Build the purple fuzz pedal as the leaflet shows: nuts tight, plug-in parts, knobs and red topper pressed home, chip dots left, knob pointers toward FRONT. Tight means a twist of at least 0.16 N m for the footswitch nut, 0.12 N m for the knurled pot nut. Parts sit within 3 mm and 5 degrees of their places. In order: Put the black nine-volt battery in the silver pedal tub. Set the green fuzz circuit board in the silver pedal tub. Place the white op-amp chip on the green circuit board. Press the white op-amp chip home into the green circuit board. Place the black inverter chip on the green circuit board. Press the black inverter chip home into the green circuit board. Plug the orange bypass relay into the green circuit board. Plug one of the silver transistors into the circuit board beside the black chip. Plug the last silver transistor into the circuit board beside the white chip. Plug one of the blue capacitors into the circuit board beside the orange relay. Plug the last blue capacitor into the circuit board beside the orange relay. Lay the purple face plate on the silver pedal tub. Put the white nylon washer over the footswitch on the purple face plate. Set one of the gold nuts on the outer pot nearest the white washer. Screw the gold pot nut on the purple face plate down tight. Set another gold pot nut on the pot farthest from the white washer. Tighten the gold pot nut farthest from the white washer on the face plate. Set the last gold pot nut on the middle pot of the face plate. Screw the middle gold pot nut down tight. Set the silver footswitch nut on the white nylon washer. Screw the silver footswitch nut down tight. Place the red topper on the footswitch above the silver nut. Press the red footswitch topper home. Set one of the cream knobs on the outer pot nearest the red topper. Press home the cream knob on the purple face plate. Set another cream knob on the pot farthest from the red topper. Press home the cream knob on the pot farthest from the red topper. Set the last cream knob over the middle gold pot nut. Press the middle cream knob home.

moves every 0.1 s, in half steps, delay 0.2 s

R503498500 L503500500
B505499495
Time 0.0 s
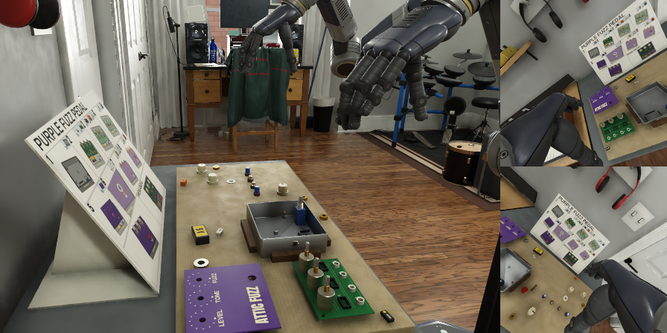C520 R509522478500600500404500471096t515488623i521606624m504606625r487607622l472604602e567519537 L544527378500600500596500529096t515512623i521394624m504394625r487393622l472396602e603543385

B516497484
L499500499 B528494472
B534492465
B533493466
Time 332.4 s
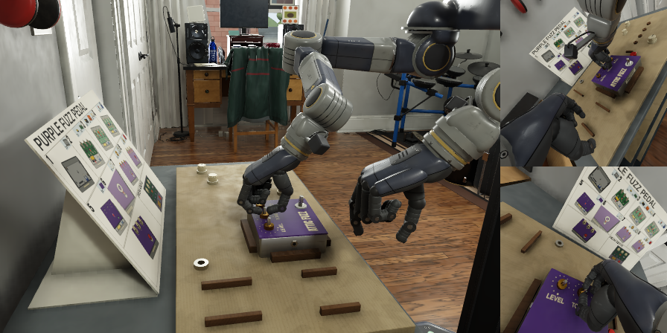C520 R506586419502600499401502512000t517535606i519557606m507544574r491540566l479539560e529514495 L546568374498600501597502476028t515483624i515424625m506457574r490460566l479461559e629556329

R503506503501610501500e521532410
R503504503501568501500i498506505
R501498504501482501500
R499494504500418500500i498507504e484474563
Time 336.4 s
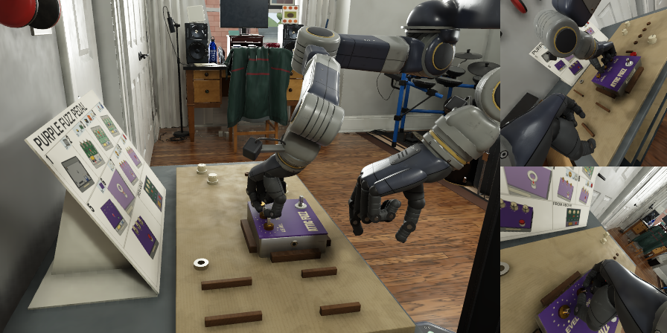C520 R507586419501600498441502581008t519533606i517568611m507544574r491540566l479539560e534512470 L546568374498600501597502476028t515483624i515424625m506457574r490460566l479461559e629556330

R499494501499396501500t499501498i501493497
R501496501500396500500t500504498e495468586
R500500500500396500500
R499504501500396500500t500502499e503486586
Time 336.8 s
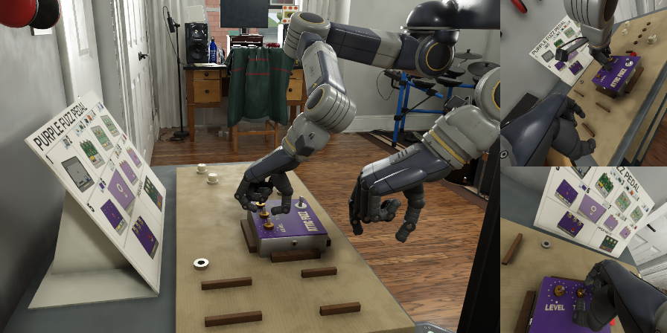C520 R506585419503600500401503517014t517526607i517566608m507544574r491540566l479539560e531505486 L546568374498600501597502476028t515483624i515424625m506457574r490460566l479461559e629556330

R499506501499402501500
R500506500497418500500e506494552
R501506501499430499500e507488530
R499504501500442500500
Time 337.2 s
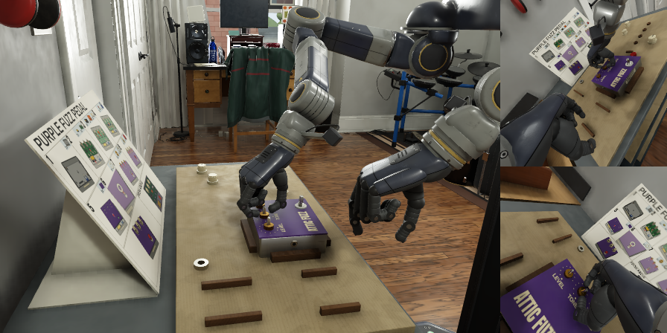C520 R506586419502600502417503445010t517529606i517565608m507544574r491540566l479539560e531501503 L546568374498600501597502476028t515483624i515424625m506457574r490460566l479461559e629556329

R497502500499466501500
R500500500
hold
hold
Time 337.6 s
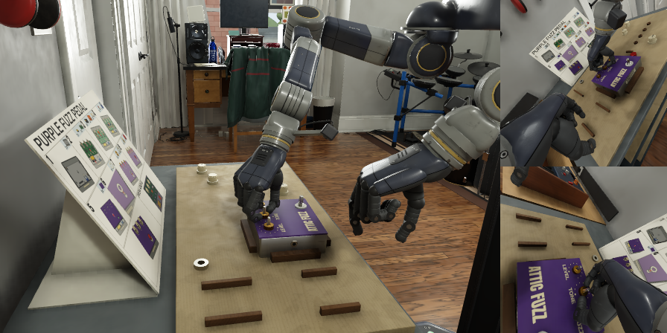C520 R506587419501600503441503420010t517529606i518565607m507544574r491540566l479539560e532500509 L546568374498600501597502476028t515483624i515424625m506457574r490460566l479461559e629556329

hold
hold
R501498501
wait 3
R501498501500502500500t500504500i500495500
R503498500500508500500
R504500501500526500500i501495500e499490484
R503500503500546500500i500501500
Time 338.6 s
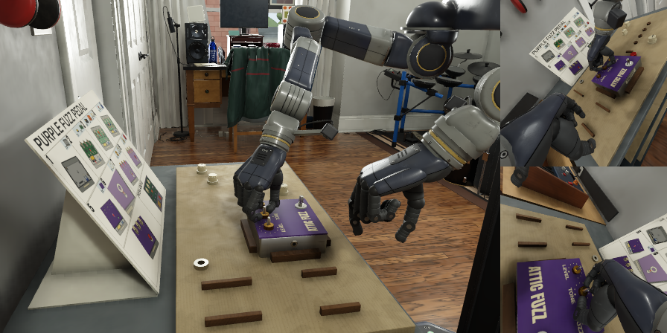C520 R506587419501600503440503420009t517530606i518564608m507544574r491540566l479539560e532501509 L546568374498600501597502476028t515483624i515424625m506457574r490460566l479461559e629556329

R503500503499556501500t501507496i502491495m500500499r499501499l500500499
R503500503499560501500t503517490i504482488m500500497r500500497l500500497e495504463
R503498503500560500500t504523485i505476482r500500497
R503498503500560500500i505476483m500500497r500500497l501500497
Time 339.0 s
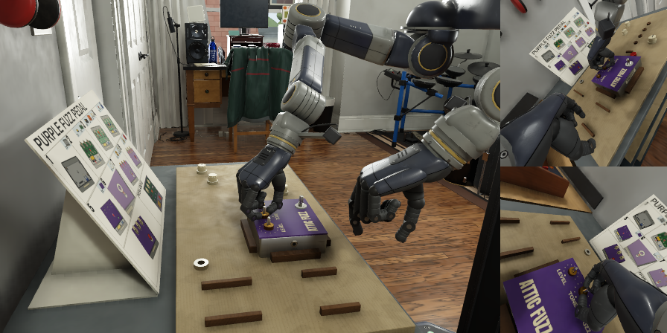C520 R506587419502600502419502441004t517533606i518562608m507544574r490540566l479539559e532500505 L546568374498600501597502476028t515483624i515424625m506457574r490460566l479461559e629556330

R503498503500562500500t504524484i506475482m500500497r500500497e498508449
R503500503500562500500m500500497r500500497l501501498
R503500503500560500500m500500497r500500497l500500498
R501500504500556500500e502512451
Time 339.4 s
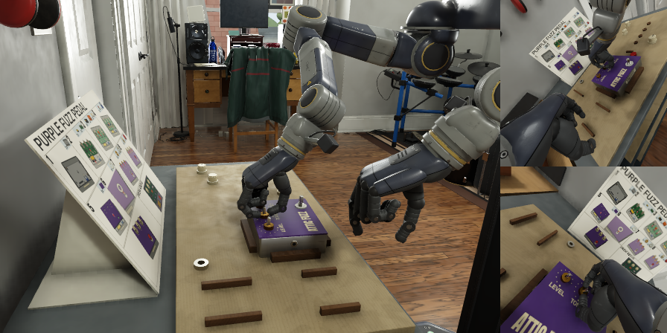C520 R506587419502600500401502483004t516534606i519561608m507544569r490540562l479540556e531501495 L546568374498600501597502476028t515483624i515424625m506457574r490460566l479461559e629556329

R503500506500536500500m500500497r500501497l500500498
hold
R503500503500502500500t508525483m500500497l500501498
hold
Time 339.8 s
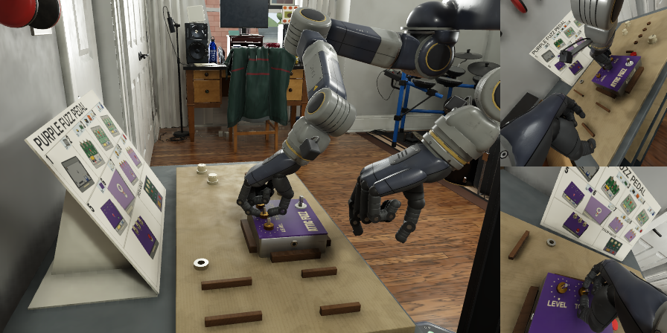C520 R506587419502600499402502521004t514534606i518560608m507544566r491540559l479540553e531503486 L546568374498600501597502476028t515483624i515424625m506457574r490460566l479461559e629556329

Rt506520489i504481488m500501499r499501499
Rt502507497i501493497m500500501r500501500l500500501
Rt500499500i500501500r500500501l500499501
Rt500497500i500502500
Rt500496500i500504500r500499500
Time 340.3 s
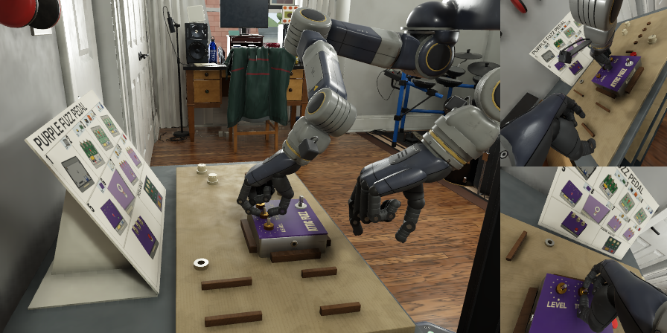C520 R506587419502600500402502522004t514534606i518560608m507544564r490541557l478541552e531503485 L546568374498600501597502476028t515483624i515424625m506457574r490460566l479461559e629556329

hold
Rm500500501
Rt501499500m500500503r500500502l501500502
R501498501500492500500t501500500
R499498501500458500500t502500500m500500504r500500503l500500502
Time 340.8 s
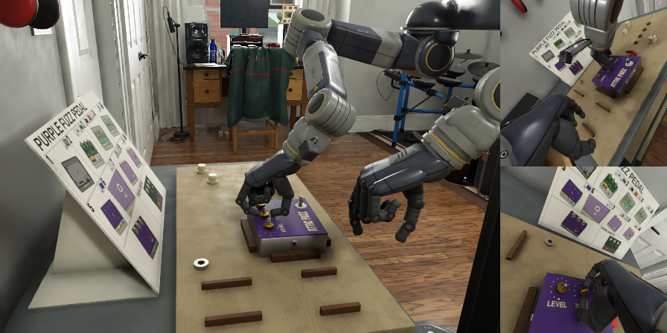C520 R507587419502600500402502522010t514530606i518564608m507544565r490540558l478540553e531503485 L546568374498600501597502476028t515483624i515424625m506457574r490460566l479461559e629556329

R499498501500420500500l500500502e498484566
R500500503500402500500m500500502r500500502e502480579
R500500503500402500500i499501500m500500501r500500502l500500502
R501498501499414499500t501500500m500500502r500500502e506490558
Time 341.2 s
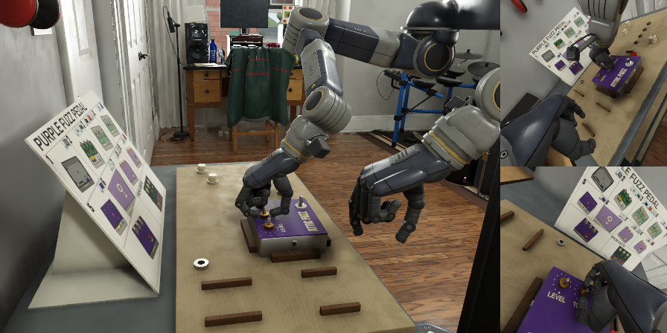C520 R506587419503600501400503491010t516529606i518564608m507544569r491540561l478540555e531501493 L546568374498600501597502476028t515483624i515424625m506457574r490460566l479461559e629556329

R501500499499428499500e508480534
R500500500499438501500r500500501
R500498500499458501500l501500501
hold
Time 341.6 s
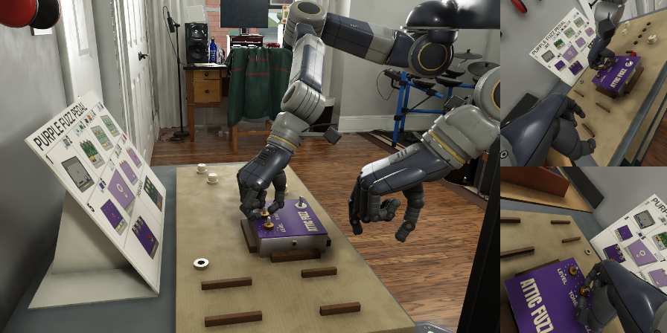C520 R506587419502600503427503432010t517529606i518565608m507544571r491540563l478540557e532498505 L546568374498600501597502476028t515483624i515424625m506457574r490460566l479461559e629556330

Rm500500501r500500501
Rm500500502r500500502l500499501
Rt501502500i501497500m499500503r499500502l500499502
R503500503500502500500t501505500i501495500
R503500503500504500500i501495500m500500501
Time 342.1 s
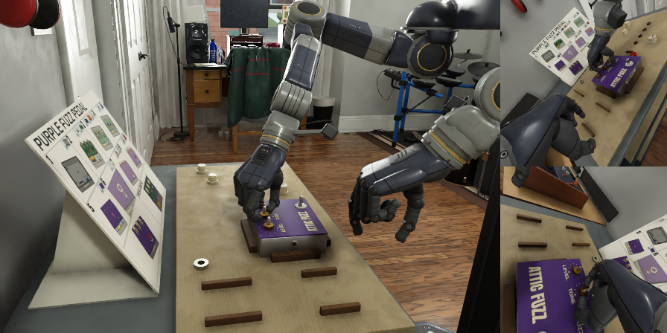C520 R506587419501600502440502420010t517529606i517565608m507544572r491540564l479539558e532498507 L546568374498600501597502476028t515483624i515424625m506457574r490460566l479461559e629556329

R503500503500522500500i500499500e500488483
R503500503500544500500t501505497i501492496m500500499l500501499
R503500503500556500500t502515491i503483490m500500497r500500497l501500498
R503500503500558500500t503523485i505476483l501500497
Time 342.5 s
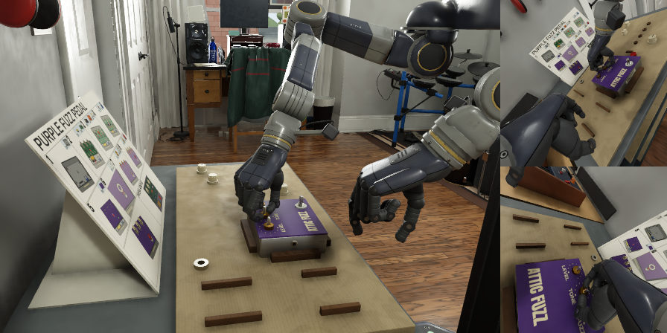C520 R506587419502600502435503424005t517533607i518562608m506543574r490540566l479539560e532497506 L546568374498600501597502476028t515483624i515424625m506457574r490460566l479461559e629556329

R501498504500560500500t504523485i505476483m500500497r500500497l501500497e496504459
R501498504500562500500t505524485i505476483m500500497r500500497
R501498504501562501500t507523485m500500497r500500497l501500498
R503500506501562501500t509524483i505475482m500500497r500500497l500500498e499506448
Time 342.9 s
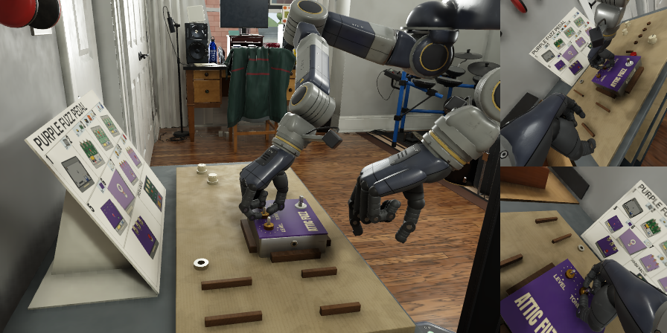C520 R506587419503600501409503459004t514534606i519561608m506543571r490540563l479539557e532497499 L546568374498600501597502476028t515483624i515424625m506457574r490460566l479461559e629556329

R501500507500562500500m500500497r500501497l500500498
R503500509500560500500m500500497r500501497l500501498
R504500507500542500500
Rm500500497r500501498l500501498
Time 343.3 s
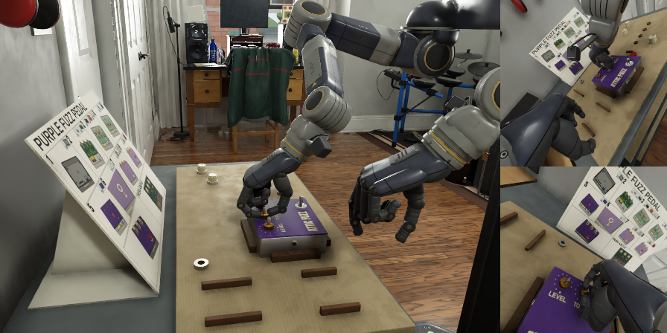C520 R506587418502600500400502503003t513534606i519561608m506544567r490540559l479539554e531499488 L546568374498600501597502476028t515483624i515424625m506457574r490460566l479461559e629556329

hold
hold
R503498503500500500500t510525482m500501499r500501499l500501499
hold
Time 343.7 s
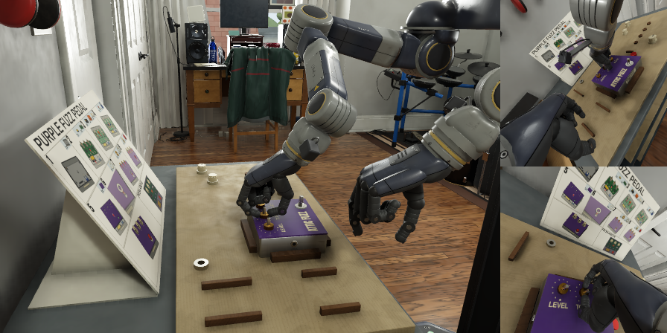C520 R506587418502600499402502520003t512534606i519561609m506544563r490541557l478541552e532501484 L546568374498600501597502476028t515483624i515424625m506457574r490460566l479461559e629556329

hold
hold
R501498501500500500500
hold
hold
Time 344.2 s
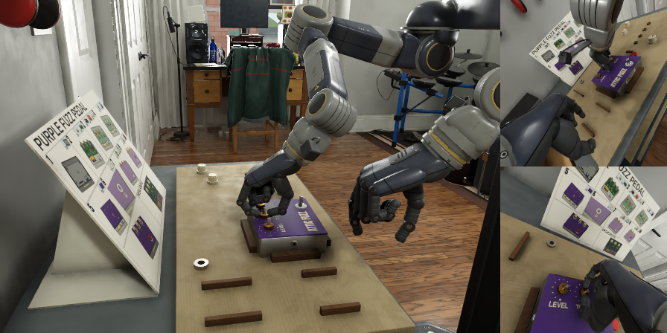C520 R506587418501600500402501520003t512534606i519561609m506545563r490542556l478541551e532501484 L546568374498600501597502476028t515483624i515424625m506457574r490460566l479461559e629556330

Rt511525482r499501500
hold
Rt507515491i502485491
Rt501502499i500498499r501499500
Rt499499500i499502500
Rt498497500i498503500
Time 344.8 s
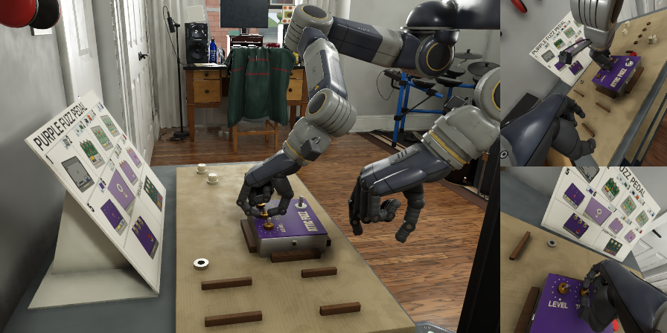C520 R506587418501600500402501519003t513534607i520560609m506545563r490543556l478541551e532501484 L546568374498600501597502476028t515483624i515424625m506457574r490460566l479461559e629556330

Rt500496500i499504500
Rt501494500i499505500m500499502r500500502l500499501
Rt503496500i499503499m500499506r499499504l500499503
Rt504498500m500498507r499499507l501497504
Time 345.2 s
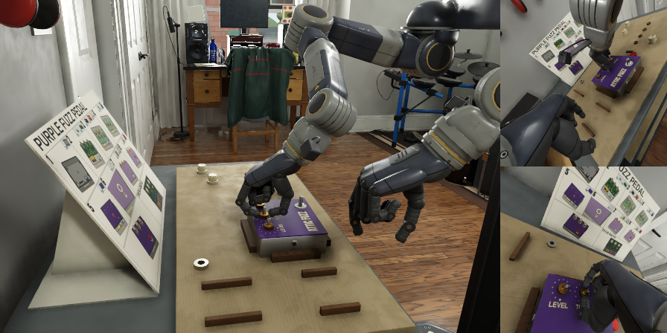C520 R506587418501600500402501520008t512531606i519563609m506545563r491542556l478541551e532501484 L546568374498600501597502476028t515483624i515424625m506457574r490460566l479461559e629556330

R501498504i499500499m500500506l501499505
R503496506500504500500t502500500m500501505r500499504
R504492507m500501504r500500502l500500502
R503484506r500500502l500500502
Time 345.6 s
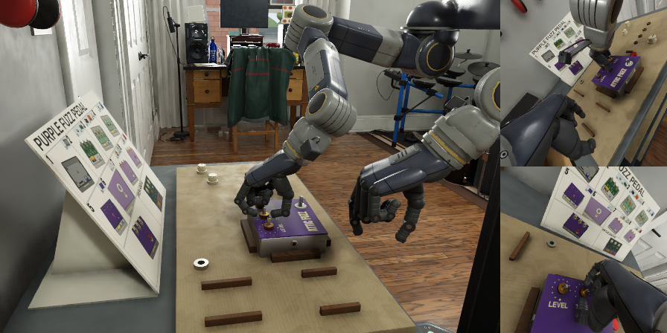C520 R506587418502600500402502520012t516528606i518566608m506543570r490541562l479539555e532501484 L546568374498600501597502476028t515483624i515424625m506457574r490460566l479461559e629556330

R500478503r500500502
R501474501m500500501l501500502
R501478501
R501488501
